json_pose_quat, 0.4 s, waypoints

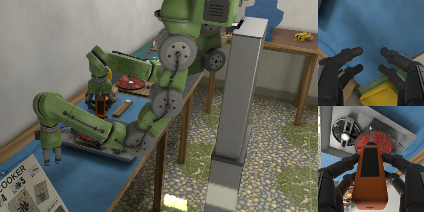R 435 11 234, 16 -31 -94, 89 45 0, 34, tips 19 -26 145, 18 25 145, -18 25 145, -18 -26 146. L 476 309 160, 20 -21 -96, -61 74 -29, 30, tips 19 23 147, 18 -23 147, -18 -23 146, -18 23 147. Base. Camera -193 1188 925, 27 -85 -46, -94 -33 6
{"right": {"position": [0.435, 0.011, 0.234], "rotation": [0.152, 0.514, 0.839, -0.093], "gripper": 0.034, "thumb": [0.019, -0.026, 0.145], "index": [0.018, 0.025, 0.145], "middle": [-0.018, 0.025, 0.145], "ring": [-0.018, -0.026, 0.146]}, "left": {"position": [0.476, 0.309, 0.160], "rotation": [0.060, -0.337, 0.930, -0.134], "gripper": 0.030, "thumb": [0.019, 0.023, 0.147], "index": [0.018, -0.023, 0.147], "middle": [-0.018, -0.023, 0.146], "ring": [-0.018, 0.023, 0.147]}, "base": [0.000, 0.000, 0.000]}

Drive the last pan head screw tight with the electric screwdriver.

{"right": {"position": [0.434, 0.011, 0.231], "rotation": [0.151, 0.514, 0.840, -0.093], "gripper": 0.019, "thumb": [0.018, 0.014, 0.125], "index": [0.017, -0.027, 0.110], "middle": [-0.019, -0.027, 0.108], "ring": [-0.019, 0.027, 0.112]}, "left": {"position": [0.476, 0.308, 0.160], "rotation": [0.060, -0.337, 0.930, -0.133], "index": [0.018, -0.022, 0.146], "middle": [-0.018, -0.022, 0.146], "ring": [-0.018, 0.022, 0.147]}}
